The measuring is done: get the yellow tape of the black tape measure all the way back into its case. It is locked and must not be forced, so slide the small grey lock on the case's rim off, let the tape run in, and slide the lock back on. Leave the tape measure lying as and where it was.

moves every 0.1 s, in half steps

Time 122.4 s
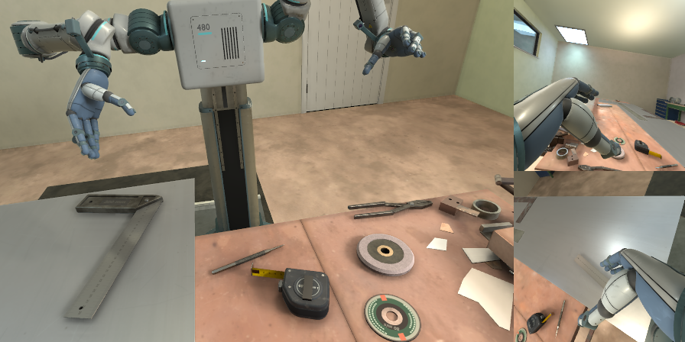C531 R424556389566554448425556464093t515490622i521603619m504605623r487605619l472601598e347523479 L571540435447538424449557564093t515510622i521397619m504395623r487394619l472398598e544467476

hold
Lm500501500
Li498500500m500515501r500508502l500502501
Li496500500m500539494r500536501l501519507
Li495500500m501558477r501558485l504543503
Lm502551466r503561464l508560482
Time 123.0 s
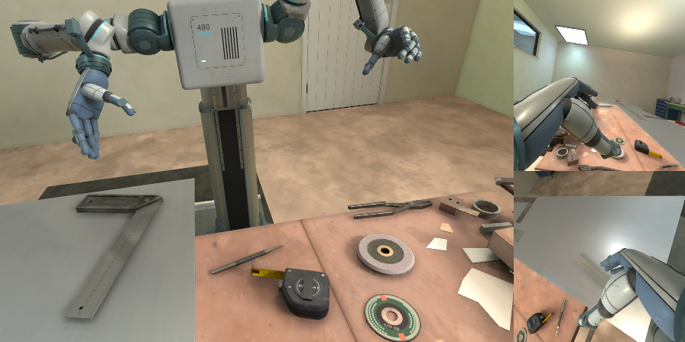C531 R424556389566554448425556464093t515490622i521603619m504605623r487605619l472601598e347523479 L571540435447538424449558564080t515510622i518397619m504433618r487429620l473418605e544467476

Lm502530470r504539462l509549468
Li499500500r503516472l506526473
Lm501503493r501503489
Lr500501495l502502494
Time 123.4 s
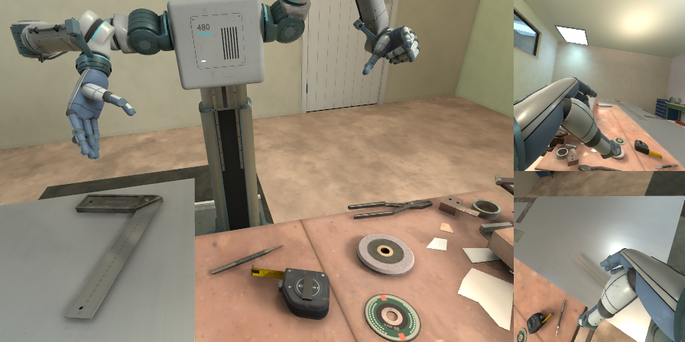C531 R424556389566554448425556464093t515490622i521603619m504605623r487605619l472601598e347523479 L571540435448538424449558564065t515510622i516397619m506463588r491468581l480467576e544467476

Rt507504501i500503499m500501500 Lr500501497l501501495
Rt534523501i501509496m500510498r500504498 Lr500501497
Rt556553489i503523487m500522492r498514493l497504497 Ll501500498
Rt552578469i505530479m500531485r497523486l494509493
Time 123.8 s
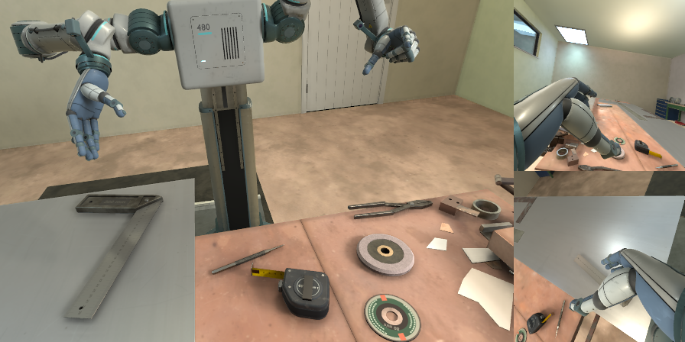C531 R424556389566554448425556464089t548511623i522614615m504615621r487610617l471602598e347523479 L571540435447538424449558564065t515510622i516397619m507463587r491469578l481468571e544467476

Rt516587455i504526478m501530482r496529478l491515487
Rt489565461m501520486r497520483l491515485
Rt477536479i501503497m500510491l495506493
Rt486512495i501497503m500503497r499505494l498502498
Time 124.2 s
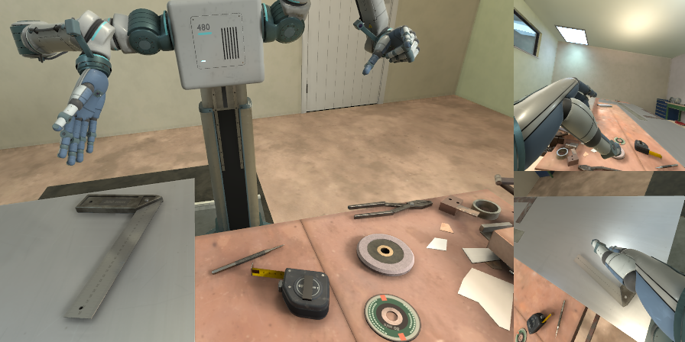C531 R424556389566554448425556464029t564598577i526639594m505645602r483638597l461619584e347523479 L571540435447538424449558564065t515510622i516397619m507463587r491469578l481468571e544467476

Rt493499505i501490510m500477516r500493506l500498502
Rt491489513i502487511m500424520r502451523l502478515
Rt484483516i502478516m501397491r506404506l511438515
Rt477482513i502482512m501412460r508403472l517420490
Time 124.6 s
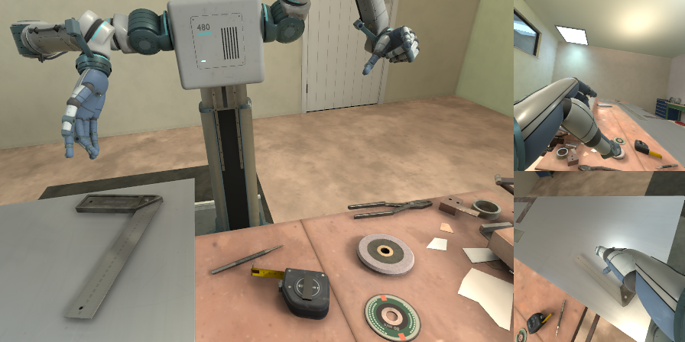C531 R424556389566554448425556464000t551592588i528624608m504576623r490591618l465594600e347523479 L571540435447538424449558564065t515510622i516397619m507463587r491469578l481468571e544467476

Rt483488506m501454457r501436455l516435469
Rt490493502i500494503r500477467l511470467
Rm500497491r502495488l506493484
Rt499498501m500498492r501499497 Lt500499500i500501500
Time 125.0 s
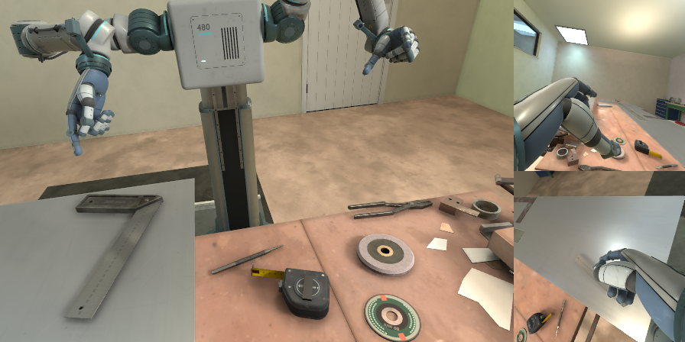C531 R424556389566554448425556464000t533580594i529611615m505530580r491527575l480530570e347523479 L571540435447538424449558564065t515510622i516397619m507463587r491469578l481468571e544467476

R506504500497494503500m500499494r501499497l501499497 L494504491501502498500t500495500i500504501
R515510500491488506500t500499500l502500497 L486510477504502491500t500495500
R523518500485480508500r500499497 L478516460507504486500t500495500
R529524501482474511500r500499497l501500497 L471520450508506483500t500495500
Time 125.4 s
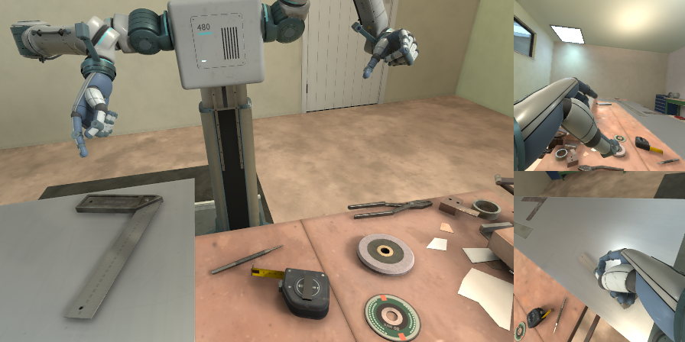C531 R428558390568554450427550453000t533579595i529610616m505529574r492527572l481529567e346524479 L568543430448543426454559567058t515505622i516400619m507463587r491469578l481468571e539468471

R529526499481472513500r500499497 L468520446508506482500t500496500
R529526499481470513500 L468520446508506482500t500499500i500498499
R531526498478470512500r500500498 L468522446510506481500t500489501i500509502m500501498r500501498l501500499
R528524497478472512500 L468522448510506481500t500499500i500501501m499500500r500500499l501500500
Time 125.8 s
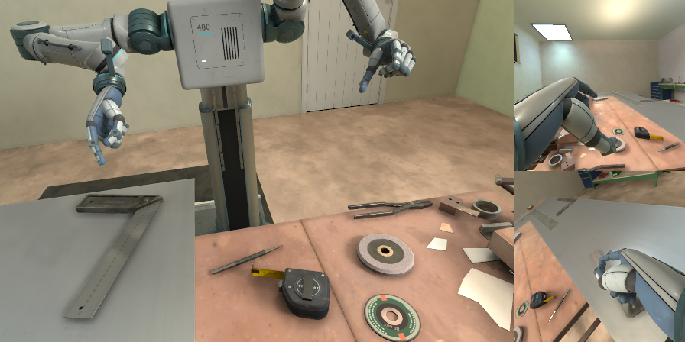C531 R434564389573554458436534431000t533578594i529610616m505529574r492526569l481529565e347524479 L561548419452555432466560573053t515500622i516401620m507464586r491469578l481468570e527472462

R526526496481472513500 L468522448508506482500m500500501r500500501e445518477
R527526493481470513500l501500500 L468524446507506480500i500498499m500500501r500500501e462504495
R525526492481470513500 L470524446509506479500i500502501e480492509
R525526492480472511500 L470522448510506481500t500487500i500512502m500501498r500500497l501500499e487486514
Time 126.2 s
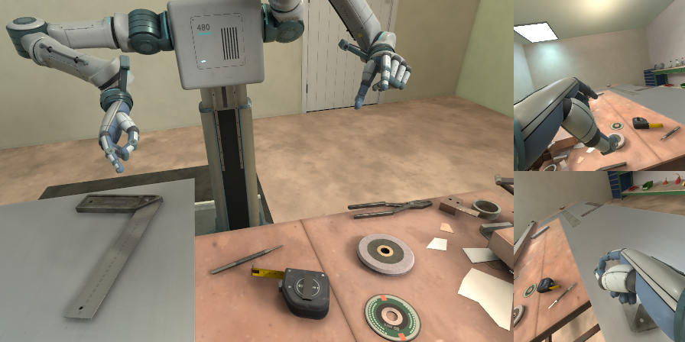C531 R440569388576555465448519417000t533578594i529610616m505529574r492526569l481529564e348522475 L555553408457565437477559577052t515500622i516402620m506464587r491469579l482468570e518474460

R524526490478472512500 L468522446510506481500t500501500i500499500m500499500r500500499l501500500e493486514
R524526488479472514500 L468522446509506479500t500499500i500499500m500500501e497488513
R523526486481470513500 L470522446507506480500t500507499e503490512
R523524486481470513500 L470524446508506482500e506492509
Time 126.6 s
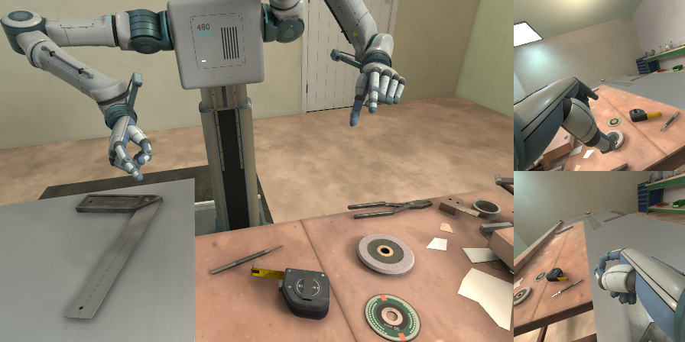C531 R446575386577559475470498405000t533578594i529610616m505529574r492526569l481529564e351518468 L548559395465576445491556582049t515498622i516405621m506464587r491469578l482468570e518472463

R523524484481472513500 L468524448510504481500t500503500e497498503
R522524482480472511500 L468524448509504479500e495502497
R522524480478470512500 L468526446509506479500e494506493
R521524478479470514500 L468526448510506481500e500508492
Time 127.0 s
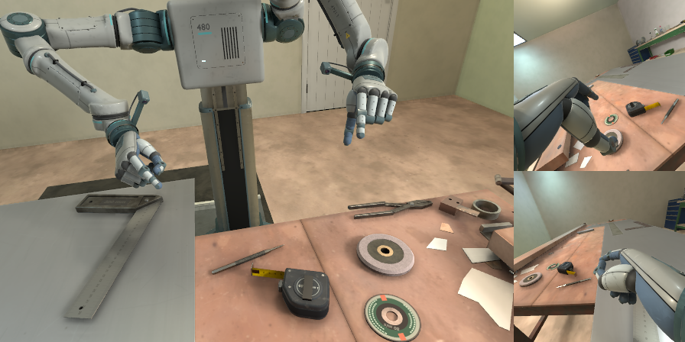C531 R451581382576563482493481402000t533578594i529610616m505529574r492526569l481529564e354520461 L541565384475584452503551586051t515501622i516405621m506464587r491469578l482468570e518472462

R521522478481472513500 L470526448508506482500e497512488
R523520478480472511500 L470526448507506480500e501512487
R521518478480474511500 L471524452508506482500e501514487
R519518479482476511500 L475520457506506484500e501514487
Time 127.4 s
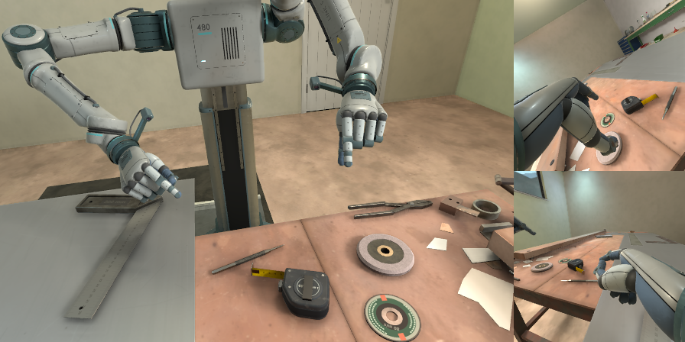C531 R456586378572568489516467407000t533578594i529610616m505529574r492526569l481529564e357527456 L535571372485590458514544589051t515501622i516405621m506464587r491469578l482468570e518475460

R520514481484478510500 L476520463507504486500e505512486
R516512483487482507500 L481516468505504488500e501512487
R513510484489486507500 L485514473504504491500e493514487
R509512485491488506500 L483514475504502491500e489516488
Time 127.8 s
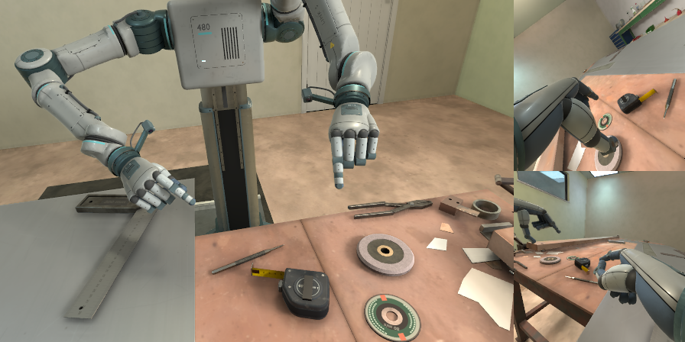C531 R459589374569572492532460414000t533578594i529610616m505529574r492526569l481529564e359541456 L531575365492592463521538590051t515501622i516405621m506464587r491469578l482468570e518478457

R511506485489486505500 L483514475504502491500e498512490
R516510481487482507500 L481518468505504486500e507516486
R522514474482476511500 L477524456506506484500e501526479
R527516468480472511500 L473530449508506482500e492536475
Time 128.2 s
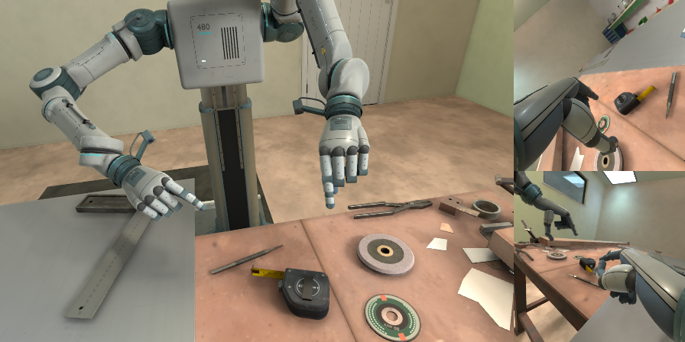C531 R463592370565576494547454424000t533578594i529610616m505529574r492526569l481529564e365553454 L527579358500594467527532591051t515501622i516405621m506464587r491469578l482468570e518482453

R527518466480472511500 L468532448510506481500e491540473
R527516466480472511500 L468532448510506481500e499542473
R528514466479472514500 L469532450508506482500e514546474
R526510471482476511500 L478528460506506484500e529542478
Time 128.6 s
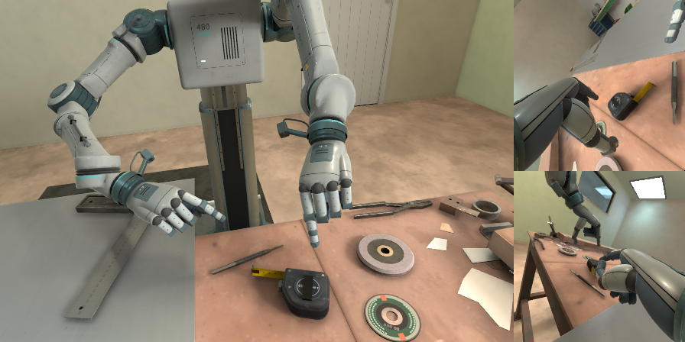C531 R468596362559581496566449444000t533578594i529610616m505529574r492526569l481529564e377560447 L520587347513596473535521591051t515501622i516405621m506464587r491469578l482468570e519492447

R519508479488482509500 L484518469503504489500e527534483
R514506482489488507500 L489512474502502491500e498530486
R513506484491488506500 L490514476504502491500e460534488
R514506482491486506500 L487518474504504491500e433544486
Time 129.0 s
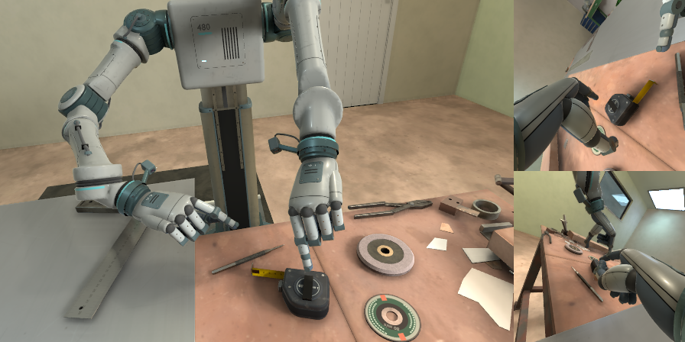C531 R472598358555584496575449457000t533578594i529610616m505529574r492526569l481529564e386561442 L518591341520595476539515591051t515501622i516405621m506464587r491469578l482468570e518499444

R517508477487482507500 L482522470505504488500e429558487
R519508477487482507500 L479522468505504488500
R518506481489486507500 L483518475504502491500
R511504487493492506500 L488512485500502494500
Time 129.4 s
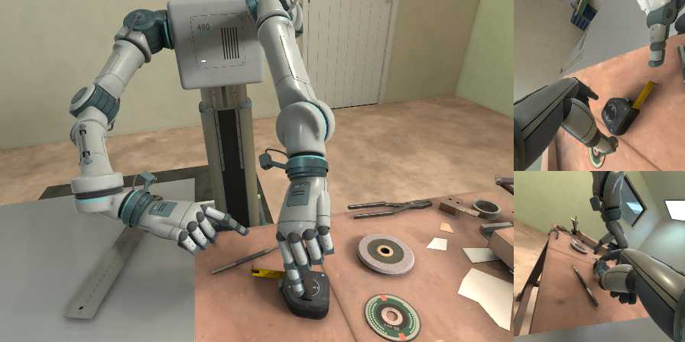C531 R476599353551586495582450472000t533578594i529610616m505529574r492526569l481529564e396560437 L515595335527594479543508590051t515501622i516405621m506464587r491469578l482468570e505512442

R505502495497496503500 L494504493
L500500498500500500500
hold
hold
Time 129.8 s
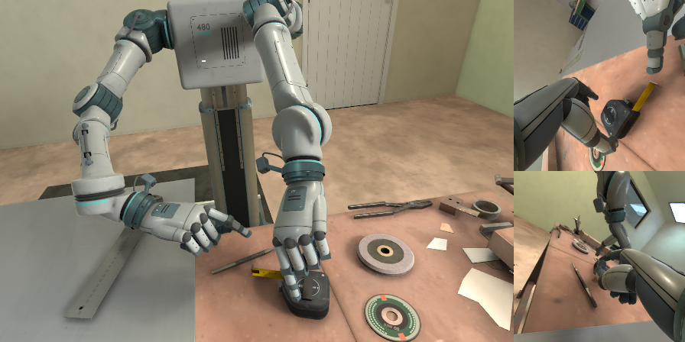C531 R476600353550586495583450474000t533578594i529610616m505529574r492526569l481529564e398559436 L514596334528594479543507590051t515501622i516405621m506464587r491469578l482468570e505514441

L503512495e512510497
L504524493e519520495
L505532495e517526494
L503532495
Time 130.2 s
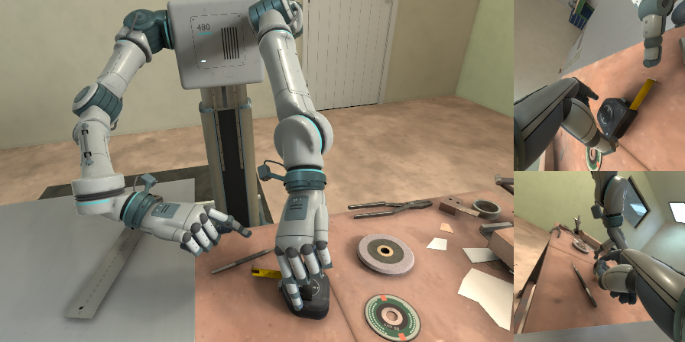C531 R476600353550586495583450474000t533578594i529610616m505529574r492526569l481529564e398559436 L515600333528594479543507590051t515501622i516405621m506464587r491469578l482468570e508518440

L501528498
L500524500
L500516500
hold
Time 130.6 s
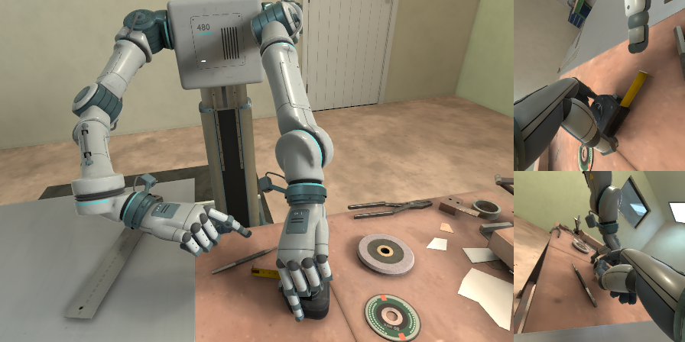C531 R476600353550586495583450474000t533578594i529610616m505529574r492526569l481529564e398559436 L515605332528594479543507590051t515501622i516405621m506464587r491469578l482468570e509523440

hold
Lt500495500i500505501
hold
hold
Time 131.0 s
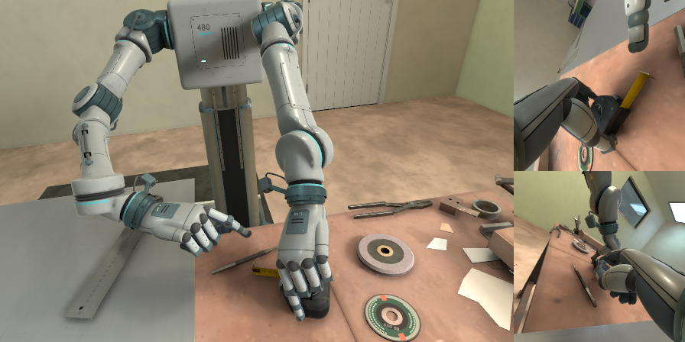C531 R476600353550586495583450474000t533578594i529610616m505529574r492526569l481529564e398559436 L515605332528594479543507590046t515497622i516408622m506464587r491469578l482468570e509523440

Li500498500
Lt500486500i500512502m500500498r500500498l500500499
Lt501470497i501529500m500502496r500501496l501501497
Lt503459492i503543496m500502496l502501496
Li503540496m500502496r500501496l502500496
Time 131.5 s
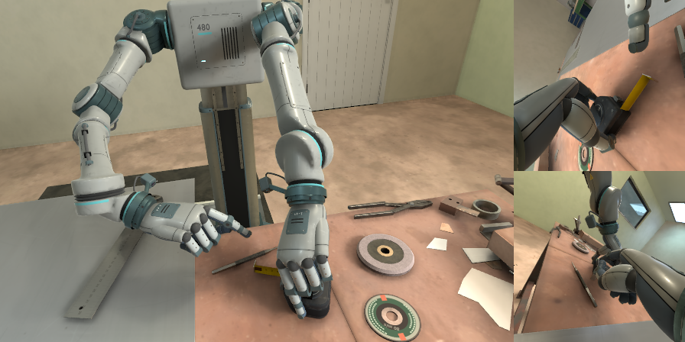C531 R476600353550586495583450474000t533578594i529610616m505529574r492526569l481529564e398559436 L515605332528594479543507590041t514496622i515414623m506465584r492469575l482469567e509523440

Lt505452487i503542494m500502496r500501496l502500496
Lt506451487i503540494m500502496r500501496l501501496
Lt506453487m500501496r500501496l501501496
Li505541494m500501496r500501496l501501496
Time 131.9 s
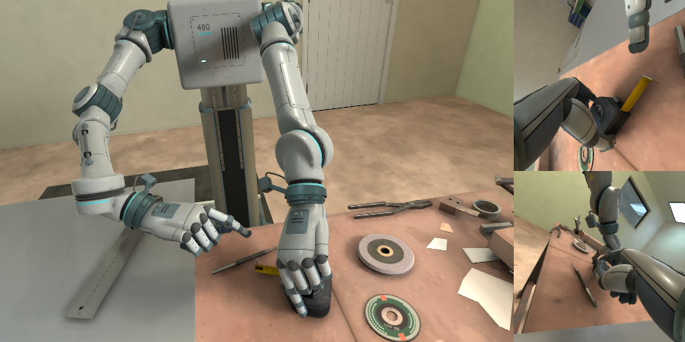C531 R476600353550586495583450474000t533578594i529610616m505529574r492526569l481529564e398559436 L515605332528594479543507590040t513496623i514414623m506467579r492471571l483470562e508523440

Lm501501496r500501496
L499492502500504500500m501501496r500501496l500500498
L494474508500512500500m500501496r500501496
L485462520498522500500
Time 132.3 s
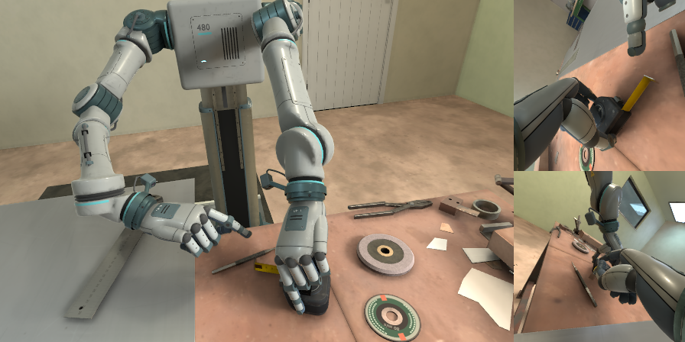C531 R476600352550586495583450474000t533578594i529610616m505529574r492526569l481529564e398559436 L514603333527594478547507588039t515495623i515414623m507469574r492472567l483470559e509519440

L468466543500532500500m500500497r500500497l500499499
L454478553500534500500e559426512
L458490546500530500500e554454509
L472496530500520502500m500499498r500499497
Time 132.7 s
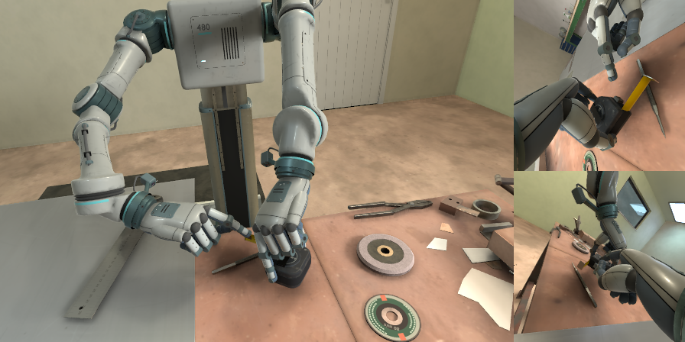C531 R476599353550586495583450474000t533578594i529610616m505529574r492526569l481529564e398559436 L506598343522593472566507575039t515495623i515414623m507469572r492472565l483469557e520504442

L489500513
L499500502500502500500
L500500502
hold
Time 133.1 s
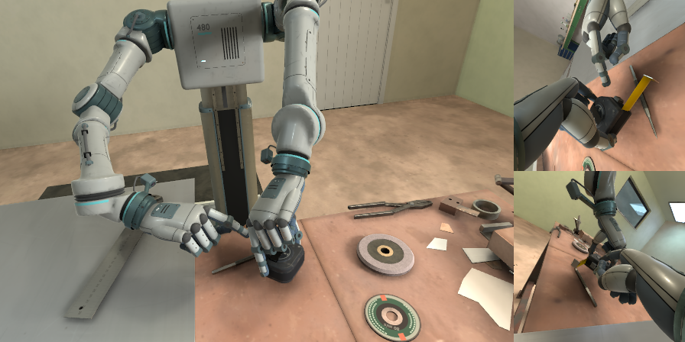C531 R476600353550586495583450474000t533578594i529610616m505529574r492526569l481529564e398559436 L504598344520593471569508572039t515495623i515414623m507468570r492471564l483469557e522503442

hold
hold
R512510514
R524524523
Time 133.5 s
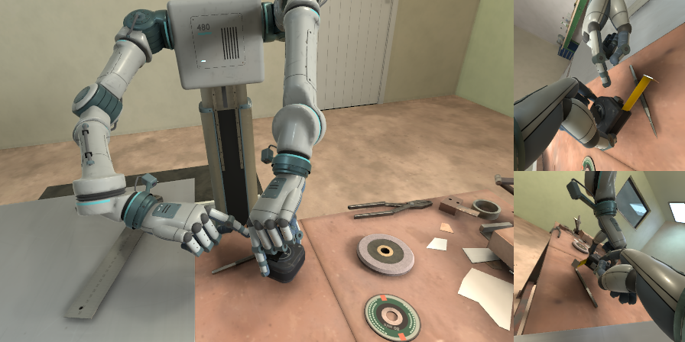C531 R478600354550586495583450474000t533578594i529610616m505529574r492526569l481529564e398560436 L504598344520594471569508572039t515495623i515414623m507468570r492471564l483469557e522503442

R521534519
R513534511
R509526504
R512514499
